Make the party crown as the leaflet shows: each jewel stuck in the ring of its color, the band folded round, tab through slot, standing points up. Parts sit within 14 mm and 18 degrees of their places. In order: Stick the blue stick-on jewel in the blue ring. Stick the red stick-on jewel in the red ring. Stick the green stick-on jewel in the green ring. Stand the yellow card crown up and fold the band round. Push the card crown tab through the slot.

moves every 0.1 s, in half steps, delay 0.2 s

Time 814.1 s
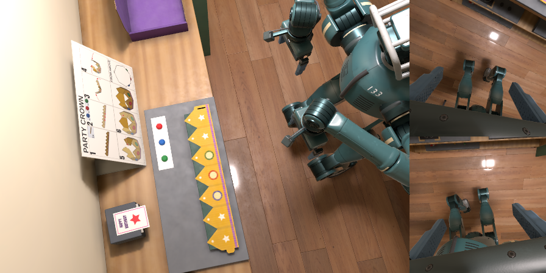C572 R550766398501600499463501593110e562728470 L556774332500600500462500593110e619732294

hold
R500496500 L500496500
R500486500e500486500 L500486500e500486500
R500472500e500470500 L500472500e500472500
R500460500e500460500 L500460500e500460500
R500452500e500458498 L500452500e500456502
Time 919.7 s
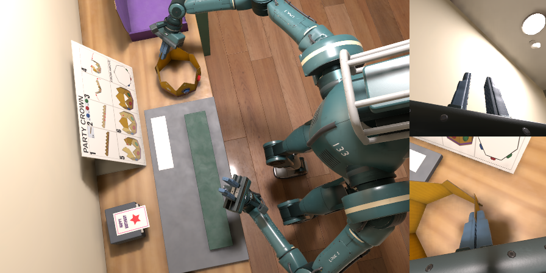C572 R437826434462581456425500566000e532767453 L495772299458410514532500595024e561802233

hold
hold
R500500500500500500526
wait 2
R500500500
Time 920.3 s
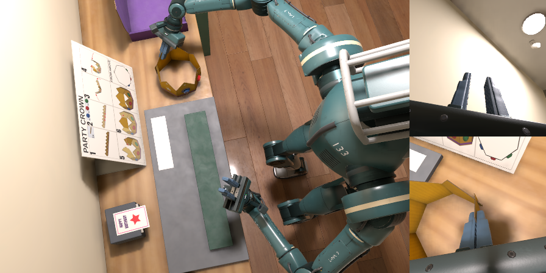C572 R437826434462581456425500566009e532767453 L495772299458410514532500595024e561802233

hold
hold
R503494504
R507486507
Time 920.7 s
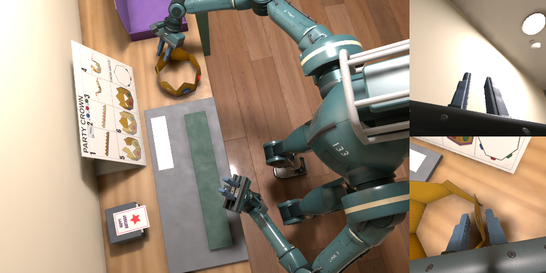C572 R437826434462581456425500566027e532767453 L495772299458410514532500595024e561802233

R509472511
R514458514
R519448520
R525444521
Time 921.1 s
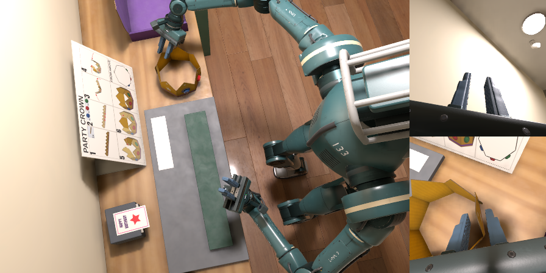C572 R439820436462581456425500566027e535764455 L495772299458410514532500595024e561802233

R535440520
R549440520
R561438518500500500500
R569438517
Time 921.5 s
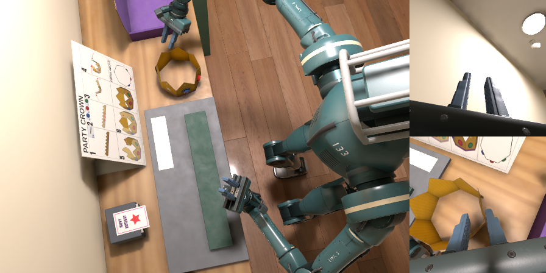C572 R447808441461581456425500566027e543759461 L495773299458410514532500595024e561802233

R560448514
R544462510
R525480505
R510492503
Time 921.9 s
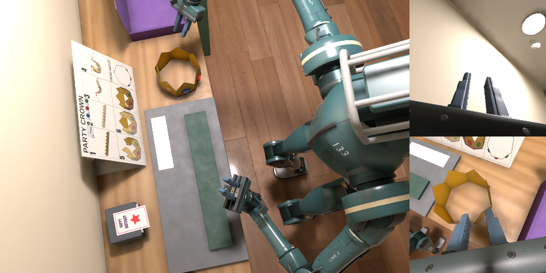C572 R459797444461581457425500566027e555751465 L496772299459410514532500595024e561802233

hold
hold
hold
hold
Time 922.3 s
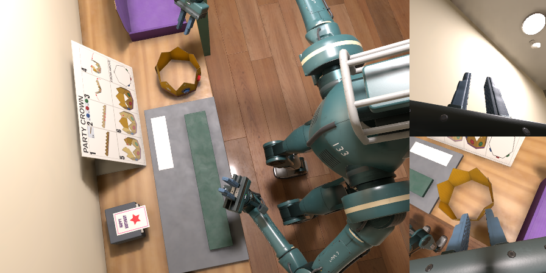C572 R460796444462581456425500566027e557751466 L495772299458410514532500595024e561802233

hold
hold
hold
hold
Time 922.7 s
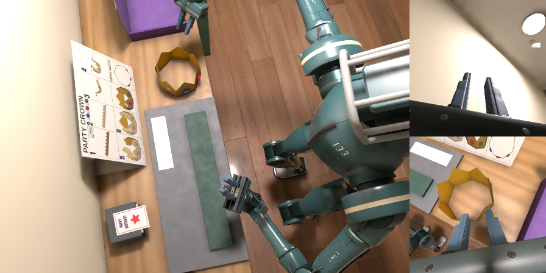C572 R460796444462581456425500566027e557751466 L495772299458410514532500595024e561802233

hold
hold
hold
hold
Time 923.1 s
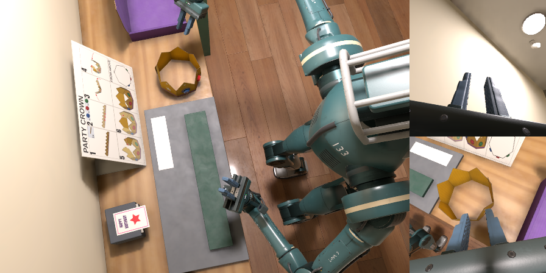C572 R460796444462581456425500566027e556751466 L495772299458410514532500595024e561802233

done
